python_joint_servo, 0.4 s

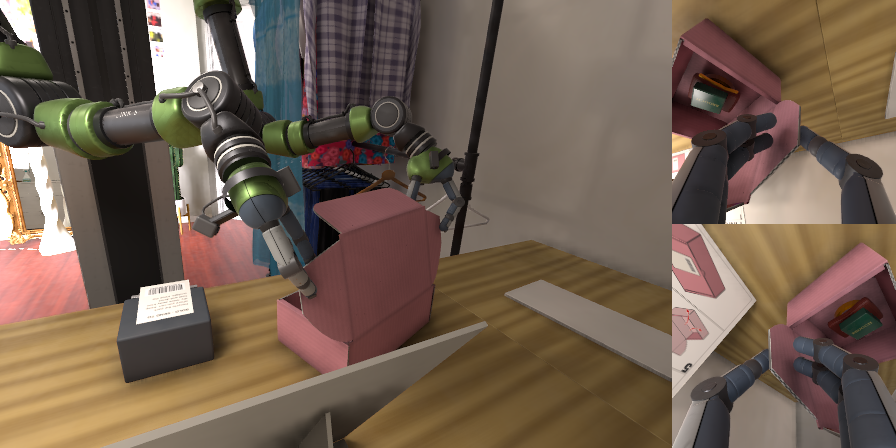R joints -34 23 76 -35 -59 -97, 646 120 978, 31 36 -88, -85 53 -9, 17, tips 0 -17 146, 12 18 146, -12 16 146. L joints 30 9 96 8 -54 -153, 595 441 979, 41 -25 -88, 64 76 8, 18, tips 0 19 144, 12 -16 146, -12 -18 146. Torso joints 742. Base. Camera 950 -77 1174, -74 59 -32, 61 79 4
right.servo_j([-0.600, 0.399, 1.327, -0.613, -1.034, -1.694])
right.gripper.move(0.017)
right.move_thumb(0.000, -0.017, 0.146)
right.move_index(0.012, 0.018, 0.146)
right.move_middle(-0.012, 0.016, 0.146)
left.servo_j([0.531, 0.154, 1.676, 0.136, -0.934, -2.667])
left.gripper.move(0.018)
left.move_thumb(0.000, 0.019, 0.144)
left.move_index(0.012, -0.016, 0.146)
left.move_middle(-0.012, -0.018, 0.146)
torso.move(0.742)
base.move(0.000, 0.000, 0.000)

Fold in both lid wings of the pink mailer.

right.servo_j([-0.613, 0.382, 1.349, -0.619, -1.045, -1.686])
right.gripper.move(0.010)
right.move_thumb(0.000, -0.018, 0.146)
right.move_index(0.012, 0.010, 0.147)
right.move_middle(-0.012, 0.009, 0.146)
left.servo_j([0.531, 0.129, 1.703, 0.136, -0.937, -2.666])
left.gripper.move(0.014)
left.move_thumb(0.000, 0.021, 0.145)
left.move_index(0.012, -0.009, 0.147)
left.move_middle(-0.012, -0.012, 0.146)
